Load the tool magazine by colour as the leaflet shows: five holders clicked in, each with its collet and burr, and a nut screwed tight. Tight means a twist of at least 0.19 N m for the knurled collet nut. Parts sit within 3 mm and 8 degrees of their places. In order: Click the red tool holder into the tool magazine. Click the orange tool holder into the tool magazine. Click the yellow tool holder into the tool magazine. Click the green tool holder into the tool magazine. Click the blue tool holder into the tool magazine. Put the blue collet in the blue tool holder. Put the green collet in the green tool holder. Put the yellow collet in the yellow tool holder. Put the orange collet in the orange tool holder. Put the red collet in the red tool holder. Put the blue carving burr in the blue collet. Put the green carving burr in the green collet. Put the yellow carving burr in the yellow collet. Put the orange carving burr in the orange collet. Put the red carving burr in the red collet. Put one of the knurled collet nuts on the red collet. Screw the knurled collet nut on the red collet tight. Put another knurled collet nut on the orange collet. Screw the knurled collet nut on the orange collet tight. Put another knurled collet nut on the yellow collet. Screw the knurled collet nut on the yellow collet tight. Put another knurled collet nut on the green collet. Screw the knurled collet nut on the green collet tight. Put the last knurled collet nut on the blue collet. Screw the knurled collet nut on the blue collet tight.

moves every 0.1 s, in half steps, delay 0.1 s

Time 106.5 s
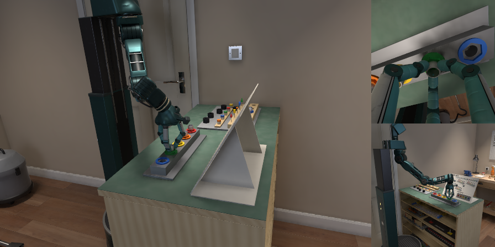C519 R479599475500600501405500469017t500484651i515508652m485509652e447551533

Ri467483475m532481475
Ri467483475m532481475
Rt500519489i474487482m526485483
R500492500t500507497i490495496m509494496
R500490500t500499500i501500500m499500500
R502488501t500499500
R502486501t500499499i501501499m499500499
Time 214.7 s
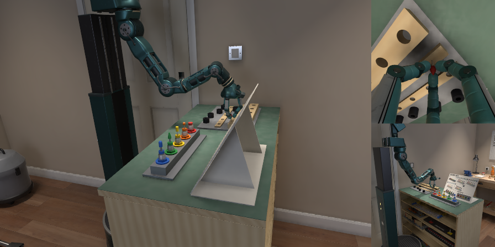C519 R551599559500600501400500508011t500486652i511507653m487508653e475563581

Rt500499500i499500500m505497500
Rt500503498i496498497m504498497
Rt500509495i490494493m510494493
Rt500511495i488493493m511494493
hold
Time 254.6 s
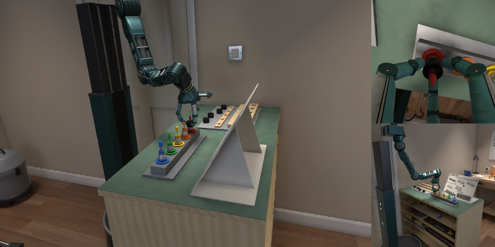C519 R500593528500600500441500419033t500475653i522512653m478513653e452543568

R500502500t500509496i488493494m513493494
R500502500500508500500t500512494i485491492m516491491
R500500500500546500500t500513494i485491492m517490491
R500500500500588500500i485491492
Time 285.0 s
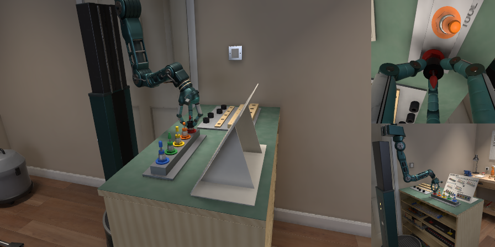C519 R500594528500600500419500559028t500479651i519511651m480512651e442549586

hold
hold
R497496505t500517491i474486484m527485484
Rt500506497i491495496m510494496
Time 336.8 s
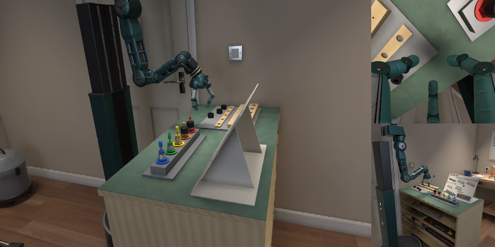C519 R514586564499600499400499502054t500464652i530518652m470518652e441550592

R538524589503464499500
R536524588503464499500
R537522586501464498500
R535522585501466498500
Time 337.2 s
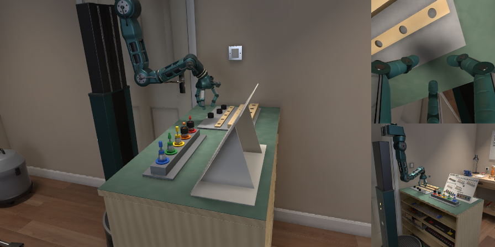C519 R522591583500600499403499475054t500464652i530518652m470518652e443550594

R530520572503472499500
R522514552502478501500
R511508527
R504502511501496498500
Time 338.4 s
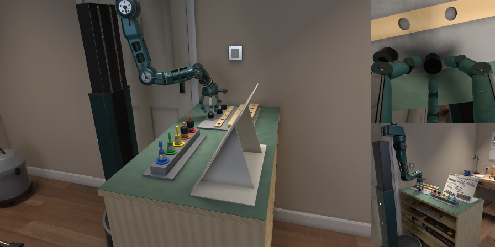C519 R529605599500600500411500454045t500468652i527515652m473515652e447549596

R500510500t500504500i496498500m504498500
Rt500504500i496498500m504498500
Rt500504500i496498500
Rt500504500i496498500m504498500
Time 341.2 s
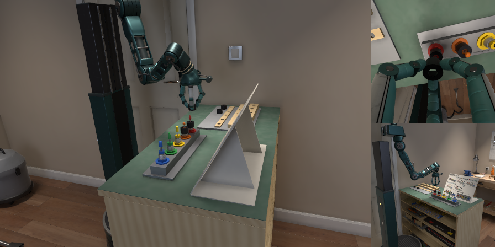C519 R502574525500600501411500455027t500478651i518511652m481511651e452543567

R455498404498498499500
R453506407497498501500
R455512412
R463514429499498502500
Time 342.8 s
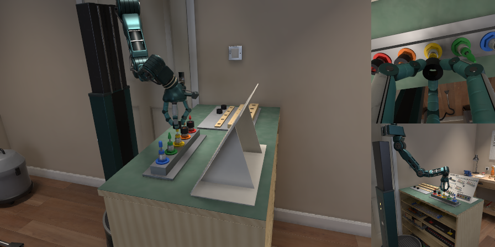C519 R486583493500600500412500453027t500478651i518511652m481511651e449532546

R500532500
R500530500
R500524500
R499520502
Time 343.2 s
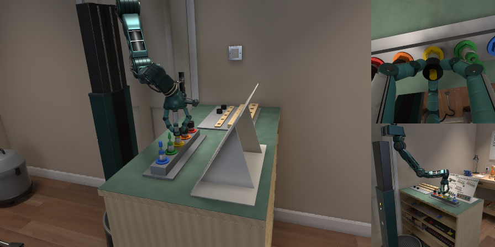C519 R486590493500600500412500453027t500478651i518511652m481511651e449532547

R500514500
R500512500
hold
R500502500500508500500
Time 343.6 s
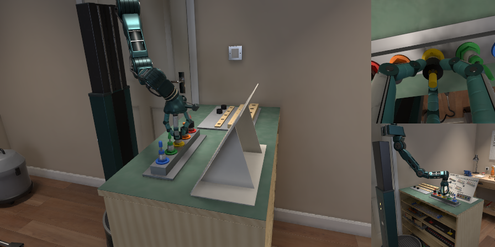C519 R486594493500600500412500453027t500478651i518511651m481511651e449532547

R500504500500546500500
R500504500500588500500
R500504500500610500500
R502504501500616500500
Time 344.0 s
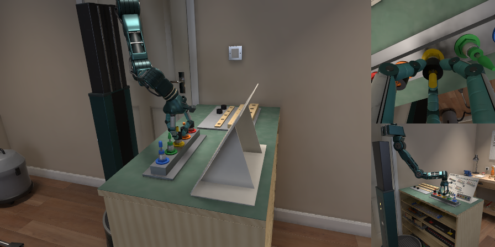C519 R486594493500600500402500483027t500478651i518511651m481511651e447536552

R502504501500616500500
R502504501498612499500
R502504501497588501500
R502504501497560501500
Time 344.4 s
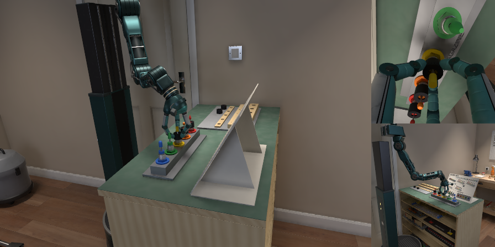C519 R486594493500600501420500561027t500478651i518511651m481511651e446543563

R503504499500532500500
R503502499500512500500
hold
hold
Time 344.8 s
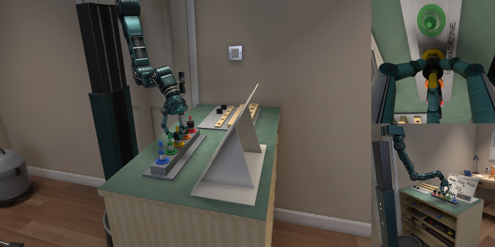C519 R486594493500600500440500580027t500478651i518511651m481511651e447543566

Rt500520490i474486484m525486485
Rt500507497i491495496m509495496
R502498501t500499500i500500501m500500501
R502494501500492500500t500499500i501500500m499500500
R502496501502454501500t500499500i501501500m499501500
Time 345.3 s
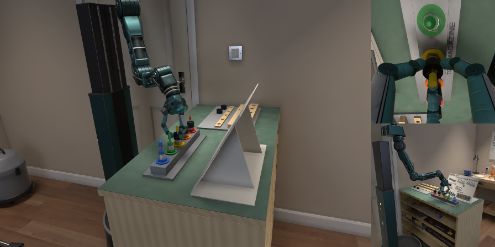C519 R486593493500600500440500580031t500476652i520512653m479512652e447544566

R500498500502412501500t500498499i501501499m498501499
R500498500501390498500i501501499
R500498500499386497500t500498500
R501500498499386497500t500499500
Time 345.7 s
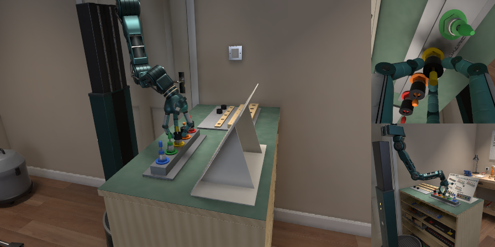C519 R486593493500600500404500529035t500474651i522513652m478513651e446542561

R501500498500386500500t500501500
R501498498502386501500t500501500
R501498498502386501500
R501500498500386500500
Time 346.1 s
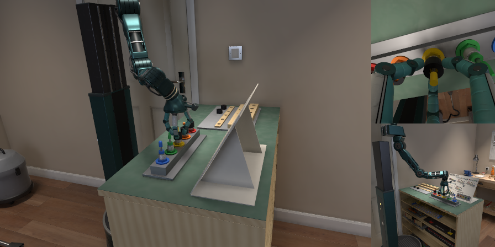C519 R486593493500600500414500449035t500474651i523513652m477513651e449534548

R500500500501394498500t500499501i502501501m499501501
R502498501503432499500t500498501m498501501
R502498501502474501500t500497501
Ri501501500m498501501
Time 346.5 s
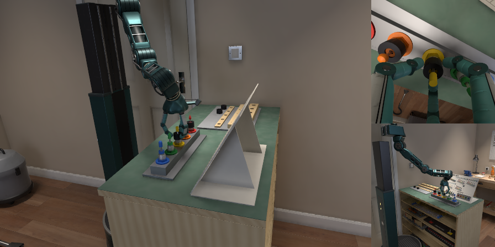C519 R486593493501600501460501408038t500473652i524514652m476514652e455522537

hold
Rt500502500i497498500m502499500
Rt500505500i496498500m504497500
R498502499i496498500
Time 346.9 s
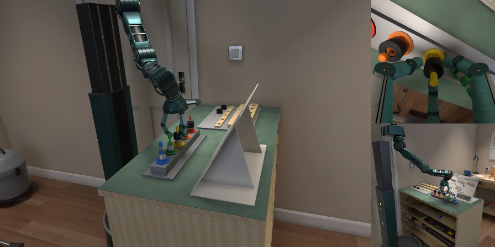C519 R486593493500600500460500408038t500472652i523513653m476514652e456521537

Rt500504500i496498500m504498500
R500502500t500502499i496498498m504498498
Rt500511495i485491492m515491492
R500502500500508500500t500520490i475486485m525486485
R500500500500546500500t500522489i473484482m527484483
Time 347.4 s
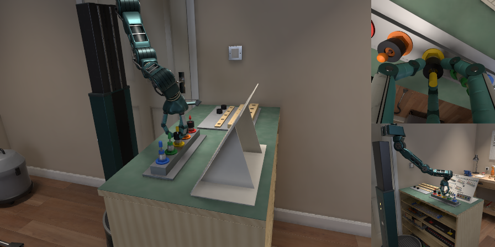C519 R486593493500600500460500409030t500477652i520511652m480512652e455521537

R500500500498588499500t500522488i471483481m528484481
R500500500498610499500t500522488m529483481
R500500500500614500500
R500500500500614500500t500523488i471483480
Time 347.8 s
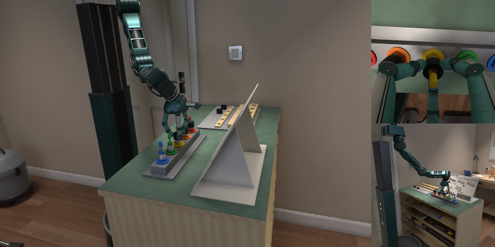C519 R486594493500600500419500441027t500478651i519511651m481511651e450531545

R499500502500614500500m529483480
R499500502498614499500
R499500502498614499500
R499500502500614500500
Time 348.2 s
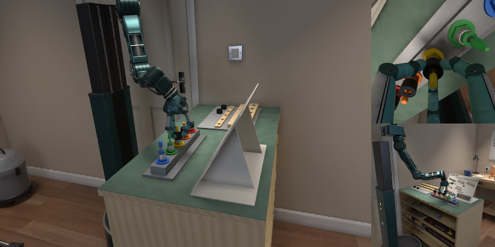C519 R486594493500600500402500521027t500478651i519511651m481511651e446540558

R502500501500606500500
R502498501498568499500
R502498501497526501500
hold
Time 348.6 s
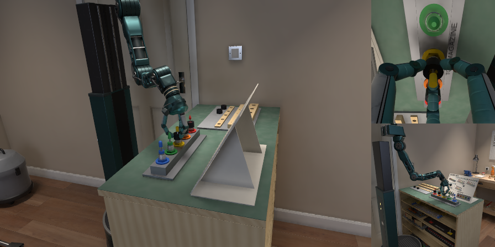C519 R486594493501600500439501579027t500478651i519511651m481511651e447544566

hold
Rt500517492i477487487m523487487
Rt500506498i492495497m508495497
R500496500t500499500i501500500m499500500
R500496500500492500500t500499500
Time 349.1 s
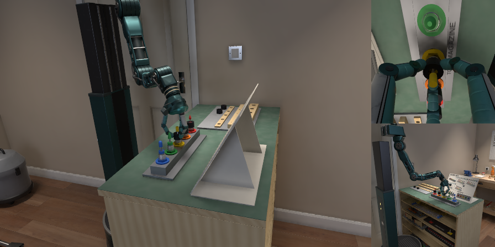C519 R486593493500600499440500580028t500478651i519511652m480511651e447544566

R500498500502454501500t500499499i501501499m499501499
R499500502502412501500t500498499i501501499m499501499
R499500502500390500500m498501500
R498500499501386498500t500499500
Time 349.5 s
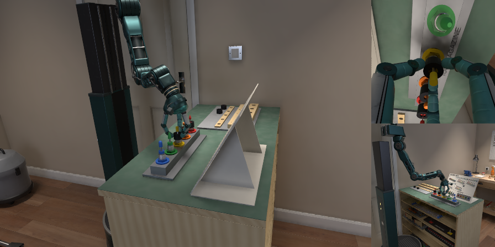C519 R486593493499600500418499557034t500475651i522513652m478512651e446543563

R499500497501386498500
R501500498500386500500
R501500498500386500500i501501500
R500500500502386501500t500499501i502501501m499501501
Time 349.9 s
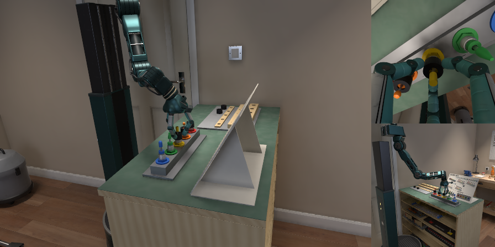C519 R486593493500600499403500478036t500474651i522513651m477513651e448536552

R500498500502386501500t500498501i502501501m498501501
R500498500502394501500t500498501i502501501
R502498501503432499500
Rt500499500
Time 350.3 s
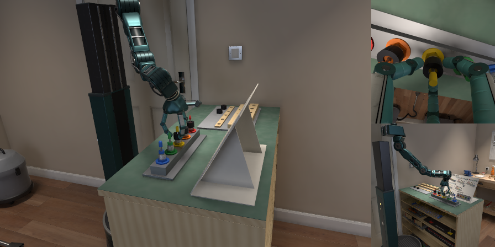C519 R486593493500600500450500414039t500472652i524514652m476514652e454524539

R499500502500496500500t500499500
hold
hold
R501500498t500502500i498499500m502499500
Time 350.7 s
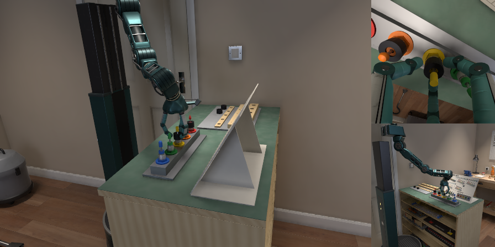C519 R486593493501600500460501408040t500471652i525514652m476514652e455522537

R502502496t500504500i496498500m504498500
hold
Rt500504500i496498500m504498500
Rt500504500i497498500m501500500
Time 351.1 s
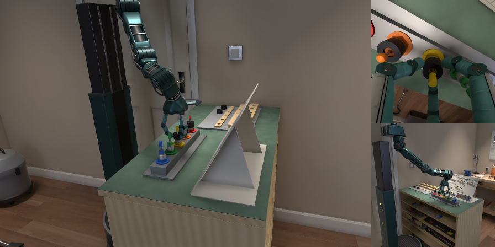C519 R486593493500600500460500408034t500474652i522513652m478513652e455521536

R499502502500508500500t500504498i494497497m506496497
R500502500499546502500t500511495i485492492m516491492
R498502499499588502500t500516492i479488488m523487487
R500500500500610500500
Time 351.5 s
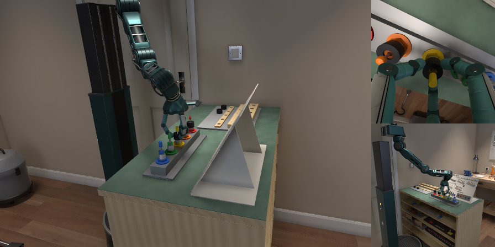C519 R486593493500600500448500415029t500477652i519511651m480512652e454524538

R499500502499614497500t500519491i477487486m525486485
R499500502498614499500t500521489i474485483m528484482
R499500502500616500500t500524487i471483480m531482479
R502500501500616500500
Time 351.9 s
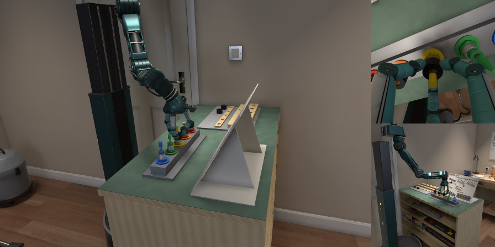C519 R486594493500600500402500479028t500477651i518511651m481511652e448536551

R502500501498614499500
R501498503497612501500
R502498501498606499500
R503498499498568499500
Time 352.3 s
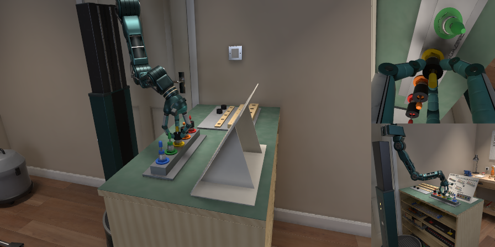C519 R486594493500600501419499559027t500478651i518511651m481511651e446543563

R503498499497526501500
hold
hold
Rt500518491i477487486m524486485
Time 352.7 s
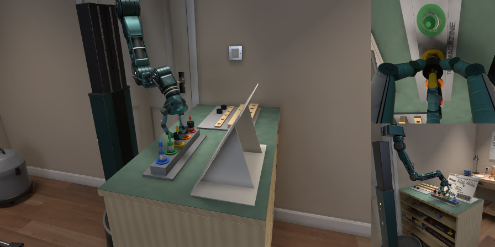C519 R486594493500600500441500580027t500478651i518511651m481511651e447544566

R503496499t500506497i492495496m509495496
Rt500499500i501500500m499500500
R501496498500492500500t500499500
R500496500502454501500t500499500i501500500m499501500
R500498500501412503500t500498500i501500500m499501500
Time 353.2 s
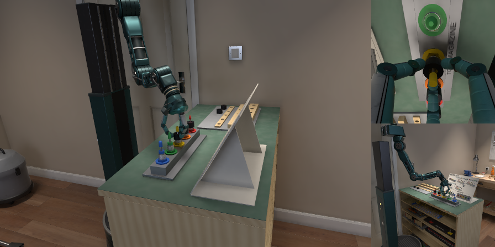C519 R486593493500600500436500577032t500476651i521512652m479512652e447544566

R500500500500390500500t500498500
R500502500501384498500i500500499
R498500499501384498500t500501500
R499500497500386500500t500501500
